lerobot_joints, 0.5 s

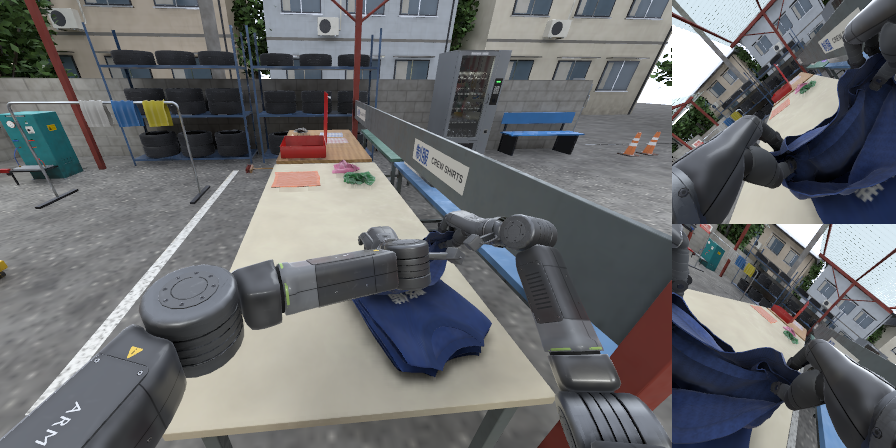R joints 52 30 -5 76 49 -62 -18, 689 -349 1002, 45 13 -88, 85 24 47, 2, tips 21 38 124, 21 56 127, 8 54 126, -11 44 119, -28 49 109. L joints 93 -12 -93 62 26 -77 87, 631 -164 1001, 47 2 -88, -88 -3 -47, 4, tips 19 -37 124, 22 -56 127, 9 -54 126, -13 -48 122, -27 -86 110. Torso joints 266. Base. Head -5 25. Camera 118 -11 1383, 87 -8 -48, -9 -100 0
{"right_j1.pos": 52.5, "right_j2.pos": 30.4, "right_j3.pos": -5.2, "right_j4.pos": 75.8, "right_j5.pos": 49.0, "right_j6.pos": -61.7, "right_j7.pos": -18.3, "right_grip.pos": 2, "right_thumb_x.pos": 21.0, "right_thumb_y.pos": 38.2, "right_thumb_z.pos": 123.8, "right_index_x.pos": 21.2, "right_index_y.pos": 56.1, "right_index_z.pos": 127.2, "right_middle_x.pos": 8.3, "right_middle_y.pos": 53.6, "right_middle_z.pos": 125.6, "right_ring_x.pos": -11.5, "right_ring_y.pos": 43.9, "right_ring_z.pos": 119.5, "right_little_x.pos": -28.0, "right_little_y.pos": 49.4, "right_little_z.pos": 108.8, "left_j1.pos": 93.1, "left_j2.pos": -12.5, "left_j3.pos": -92.9, "left_j4.pos": 61.9, "left_j5.pos": 25.8, "left_j6.pos": -76.6, "left_j7.pos": 86.7, "left_grip.pos": 4, "left_thumb_x.pos": 19.2, "left_thumb_y.pos": -36.8, "left_thumb_z.pos": 123.7, "left_index_x.pos": 21.6, "left_index_y.pos": -56.5, "left_index_z.pos": 127.0, "left_middle_x.pos": 9.1, "left_middle_y.pos": -54.2, "left_middle_z.pos": 126.1, "left_ring_x.pos": -13.0, "left_ring_y.pos": -48.0, "left_ring_z.pos": 121.8, "left_little_x.pos": -27.3, "left_little_y.pos": -86.0, "left_little_z.pos": 109.9, "t1.pos": 265.8, "forward.pos": 0.0, "left.pos": 0.0, "turn_left.pos": 0.0, "pan.pos": -4.9, "tilt.pos": 25.1}

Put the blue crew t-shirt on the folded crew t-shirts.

{"right_j1.pos": 47.6, "right_j2.pos": 32.1, "right_j3.pos": -4.0, "right_j4.pos": 80.7, "right_j5.pos": 48.6, "right_j6.pos": -62.6, "right_j7.pos": -16.3, "right_grip.pos": 0, "right_thumb_x.pos": 22.3, "right_thumb_y.pos": 80.5, "right_thumb_z.pos": 98.7, "right_index_x.pos": 18.3, "right_index_y.pos": 23.2, "right_index_z.pos": 111.2, "right_middle_x.pos": 4.7, "right_middle_y.pos": 40.9, "right_middle_z.pos": 118.7, "right_ring_x.pos": -11.3, "right_ring_y.pos": 43.1, "right_ring_z.pos": 119.1, "right_little_x.pos": -27.9, "right_little_y.pos": 49.4, "right_little_z.pos": 108.8, "left_j1.pos": 91.2, "left_j2.pos": -12.6, "left_j3.pos": -93.2, "left_j4.pos": 65.2, "left_j5.pos": 25.1, "left_j6.pos": -79.3, "left_j7.pos": 88.8, "left_grip.pos": 0, "left_thumb_x.pos": 21.9, "left_thumb_y.pos": -78.0, "left_thumb_z.pos": 99.5, "left_index_x.pos": 18.6, "left_index_y.pos": -26.4, "left_index_z.pos": 111.6, "left_middle_x.pos": 5.3, "left_middle_y.pos": -39.9, "left_middle_z.pos": 118.4, "left_ring_x.pos": -12.6, "left_ring_y.pos": -48.1, "left_ring_z.pos": 122.1, "left_little_x.pos": -26.9, "left_little_y.pos": -85.9, "left_little_z.pos": 109.9, "t1.pos": 265.9, "forward.pos": -0.2, "left.pos": 0.0, "turn_left.pos": 0.0, "pan.pos": -4.9, "tilt.pos": 25.1}
